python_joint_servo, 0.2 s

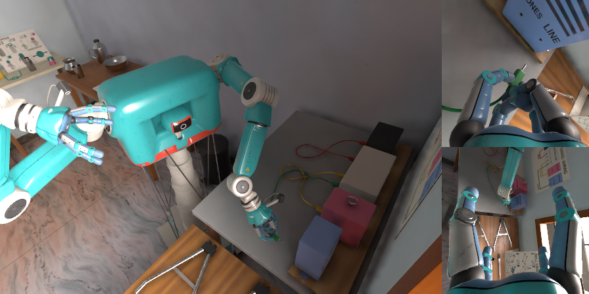R joints 50 69 18 121 -62 91 -92, 339 -261 500, 38 76 -53, 92 -37 12, 126, tips 0 -73 123, 72 0 123, 0 72 123, -72 0 123. L joints 102 11 -124 73 71 -51 -65, 588 55 59, 59 16 -80, 77 20 61, 0, tips 0 -16 98, 11 0 120, 0 16 73, -11 0 121. Torso joints 458. Base. Camera 884 -272 834, -65 38 -65, 57 81 -10
right.servo_j([0.874, 1.205, 0.317, 2.106, -1.080, 1.580, -1.610])
right.gripper.move(0.126)
right.move_thumb(0.000, -0.073, 0.123)
right.move_index(0.072, 0.000, 0.123)
right.move_middle(0.000, 0.072, 0.123)
right.move_ring(-0.072, 0.000, 0.123)
left.servo_j([1.779, 0.195, -2.158, 1.275, 1.231, -0.884, -1.131])
left.gripper.move(0.000)
left.move_thumb(0.000, -0.016, 0.098)
left.move_index(0.011, 0.000, 0.120)
left.move_middle(0.000, 0.016, 0.073)
left.move_ring(-0.011, 0.000, 0.121)
torso.move(0.458)
base.move(0.000, 0.000, 0.000)

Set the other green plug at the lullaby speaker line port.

left.servo_j([1.771, 0.195, -2.157, 1.253, 1.237, -0.878, -1.152])
left.move_thumb(0.000, -0.024, 0.085)
left.move_index(-0.005, 0.000, 0.110)
left.move_middle(0.000, 0.017, 0.079)
left.move_ring(0.005, 0.000, 0.110)
